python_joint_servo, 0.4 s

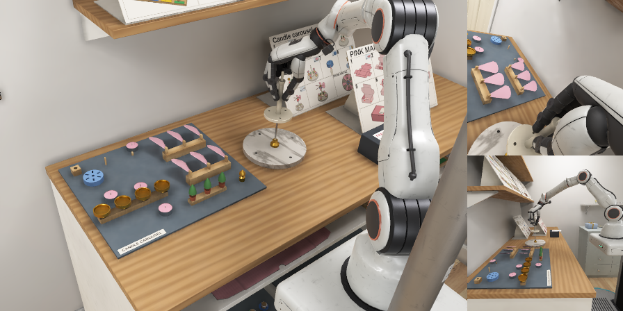R joints 35 34 80 24 71 -108, 673 -251 214, 1 6 -100, 83 56 4, 4, tips 22 52 176, 34 76 178, 8 78 177, -15 61 80, -31 60 72. Torso joints 585. Base. Camera -215 617 898, 63 -49 -60, -59 -80 4
arm.servo_j([0.610, 0.592, 1.388, 0.422, 1.242, -1.889])
arm.gripper.move(0.004)
arm.move_thumb(0.022, 0.052, 0.176)
arm.move_index(0.034, 0.076, 0.178)
arm.move_middle(0.008, 0.078, 0.177)
arm.move_ring(-0.015, 0.061, 0.080)
arm.move_little(-0.031, 0.060, 0.072)
torso.move(0.585)
base.move(0.000, 0.000, 0.000)

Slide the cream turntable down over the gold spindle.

arm.servo_j([0.609, 0.587, 1.396, 0.424, 1.239, -1.890])
arm.gripper.move(0.000)
arm.move_thumb(0.024, 0.064, 0.172)
arm.move_index(0.032, 0.070, 0.176)
arm.move_middle(0.009, 0.074, 0.175)
arm.move_ring(-0.015, 0.061, 0.079)
arm.move_little(-0.030, 0.059, 0.072)
